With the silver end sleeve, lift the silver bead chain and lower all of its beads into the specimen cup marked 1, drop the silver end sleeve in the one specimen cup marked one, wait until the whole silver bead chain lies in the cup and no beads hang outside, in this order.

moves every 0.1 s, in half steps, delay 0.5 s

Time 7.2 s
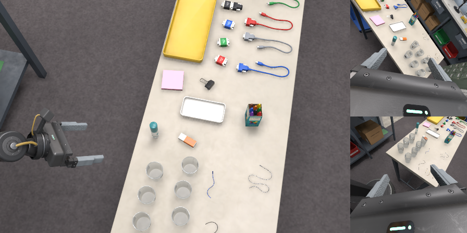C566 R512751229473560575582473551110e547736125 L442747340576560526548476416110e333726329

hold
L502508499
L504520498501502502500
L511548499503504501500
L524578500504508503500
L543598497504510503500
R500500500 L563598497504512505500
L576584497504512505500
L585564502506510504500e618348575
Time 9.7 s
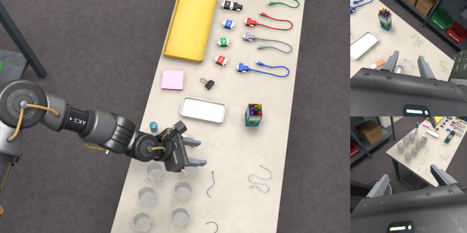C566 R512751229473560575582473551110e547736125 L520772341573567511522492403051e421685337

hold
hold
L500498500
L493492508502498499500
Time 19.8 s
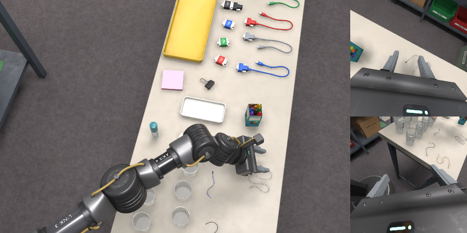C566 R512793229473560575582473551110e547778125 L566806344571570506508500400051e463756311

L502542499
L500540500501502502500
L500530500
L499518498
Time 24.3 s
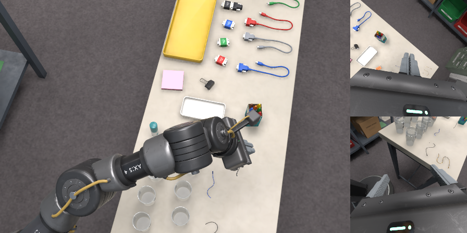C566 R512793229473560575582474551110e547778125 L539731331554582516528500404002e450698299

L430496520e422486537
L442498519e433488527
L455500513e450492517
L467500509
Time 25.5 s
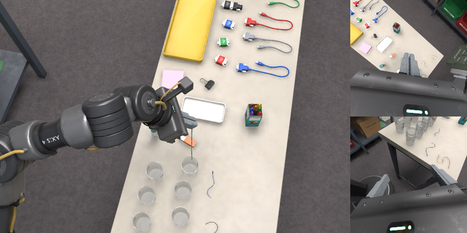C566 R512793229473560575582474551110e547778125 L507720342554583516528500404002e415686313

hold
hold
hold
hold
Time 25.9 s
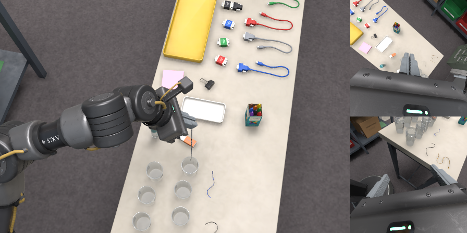C566 R512793229473560575582473551110e547778125 L507720342554583516528500404002e415686313

hold
hold
L497526499
L496556500
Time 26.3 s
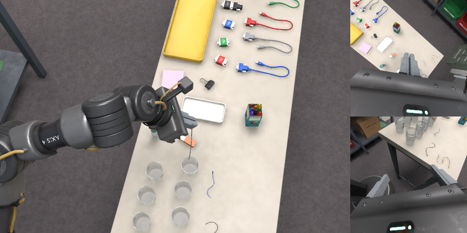C566 R512793229473560575582473551110e547778125 L507720342554583516528500404002e415686313

L496594500
L497614504
L498618501
L500610500
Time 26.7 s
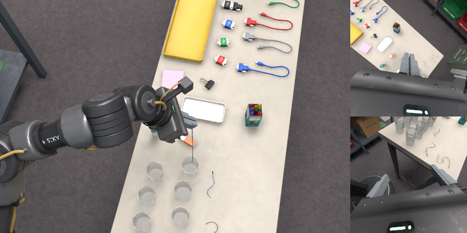C566 R512793229473560575582473551110e547778125 L507721341553583516529500404002e414686314

L501604497e490546536
L501604497
L499606498499502503500
L498606501
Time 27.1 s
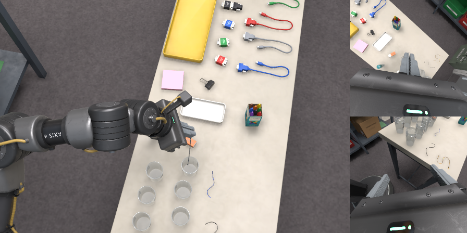C566 R512793229473560575582474551110e547778125 L507741342553583516528500404002e410696325

L501606502
L500606500
L502606499501500502500
L500602500499500503500e517546516
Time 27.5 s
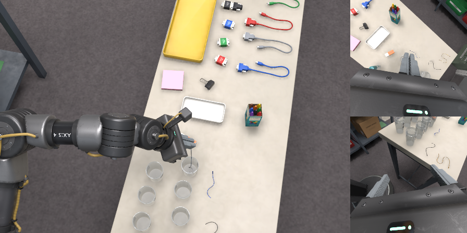C566 R512793229473560575582473551110e547778125 L507761341553583516528500404002e409705331

L500592500e513540514
L500576500e508536512
L499558498e504528509
L497542499e505522506
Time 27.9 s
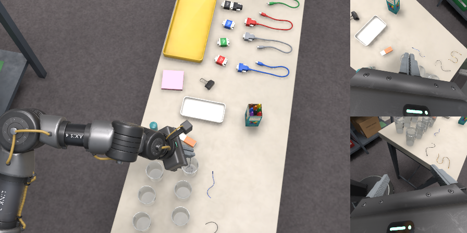C566 R512793229473560575582473551110e547778125 L507781342552584515528500404002e410716337

L499524498
L500514500
L500506500
hold
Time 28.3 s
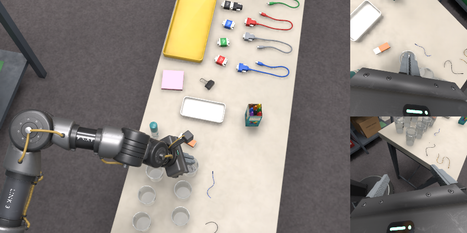C566 R512793229473560575582474551110e547778125 L507797342551585515528500404002e412723339

hold
hold
hold
hold
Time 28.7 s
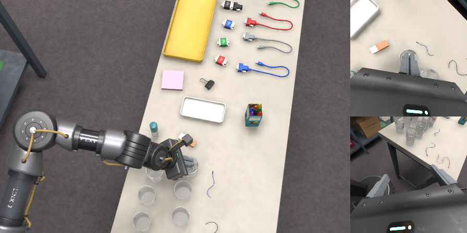C566 R512793229473560575582473551110e547778125 L507801342551584515528500404002e413725339

hold
hold
hold
L500500500500500500514
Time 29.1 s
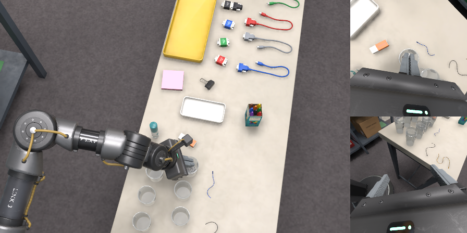C566 R512793229473560575582473551110e547778125 L507801342551584515528500404002e413725339

L500500500500500500510
hold
hold
L500498500
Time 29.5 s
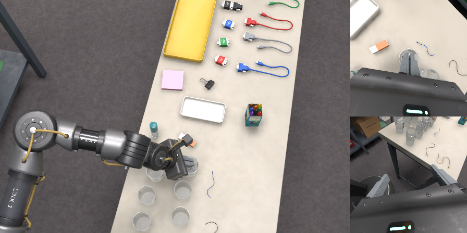C566 R512793229473560575582473551110e547778125 L507801342551584515528500404002e413725339

L500488500
L499474498500500500540
L494446496500500500540
L485420496500500500540
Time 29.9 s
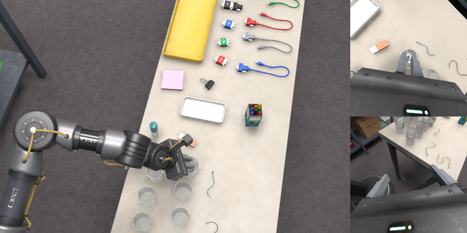C566 R512793229473560575582473551110e547778125 L507801342551584515528500404012e413725339

L472404491500500500540
L461408488500500500531
L464432489
L472458493
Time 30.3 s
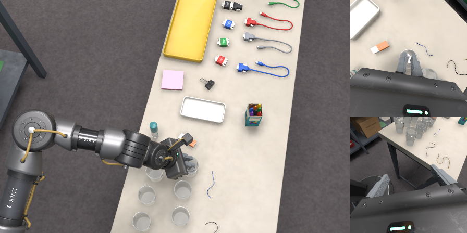C566 R512793229473560575582474551110e547778125 L507796341551585515528500404015e412723339

L485482496
hold
hold
hold
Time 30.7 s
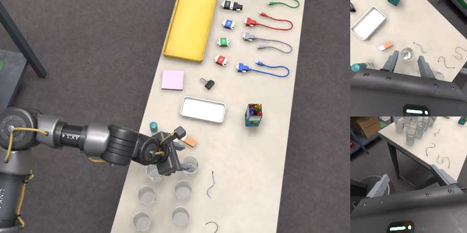C566 R512793229473560575582473551110e547778125 L501779339552584515528500404060e404715338

hold
hold
hold
hold
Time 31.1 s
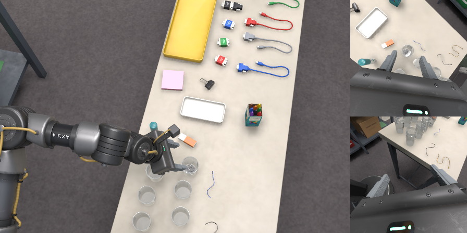C566 R512793229473560575582474551110e547778125 L499777339552584515528500404060e402714337

hold
hold
hold
hold
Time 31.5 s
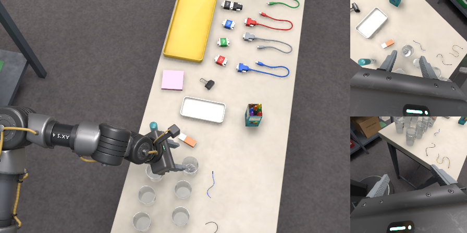C566 R512793229473560575582473551110e547778125 L499777339551584515528500404060e403714337

hold
hold
hold
hold
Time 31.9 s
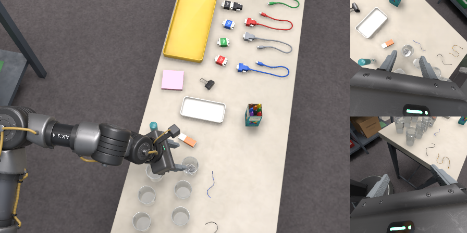C566 R512793229473560575582473551110e547778125 L499777339551584515528500404060e403714337

hold
hold
hold
hold
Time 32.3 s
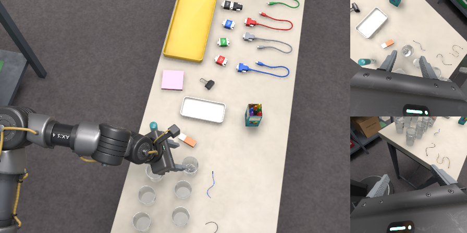C566 R512793229473560575582473551110e547778125 L499777339551584515528500404060e403714337

hold
hold
hold
hold
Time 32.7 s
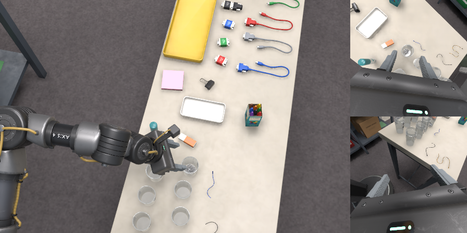C566 R512793229473560575582473551110e547778125 L499777339551584515528500404060e403714337

hold
hold
hold
hold
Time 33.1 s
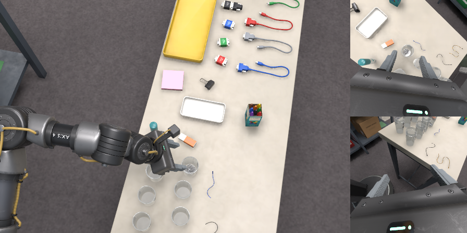C566 R512793229473560575582473551110e547778125 L499777339551584515528500404060e403714337

done
